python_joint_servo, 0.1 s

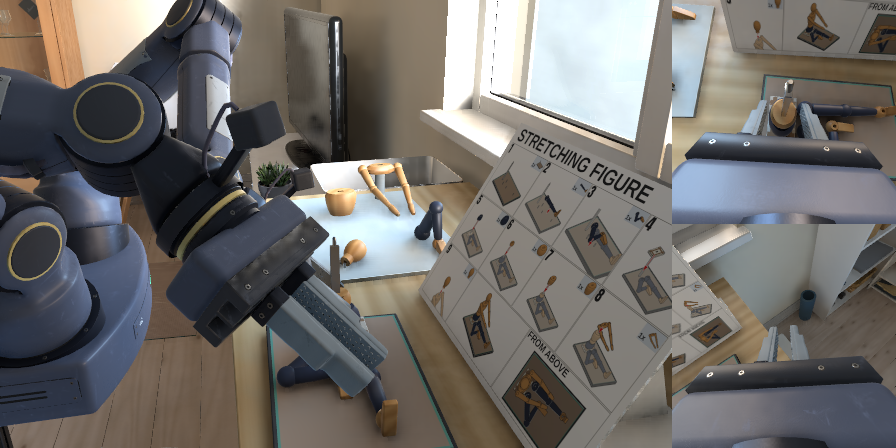R joints 130 33 112 113 91 -37 51, 393 -568 229, 65 -45 -61, -58 -82 -1, 17. L joints -38 66 31 90 84 -68 112, 448 -203 76, 69 -3 -72, -5 -100 -1, 48. Torso joints 415. Base. Camera 317 -891 462, 18 91 -38, 98 -20 -2
right.servo_j([2.264, 0.574, 1.953, 1.966, 1.581, -0.654, 0.898])
right.gripper.move(0.017)
left.servo_j([-0.655, 1.149, 0.541, 1.574, 1.461, -1.180, 1.963])
left.gripper.move(0.048)
torso.move(0.415)
base.move(0.000, 0.000, 0.000)

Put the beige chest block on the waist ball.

right.servo_j([2.265, 0.574, 1.954, 1.967, 1.581, -0.654, 0.898])
left.servo_j([-0.664, 1.131, 0.550, 1.595, 1.474, -1.194, 1.973])
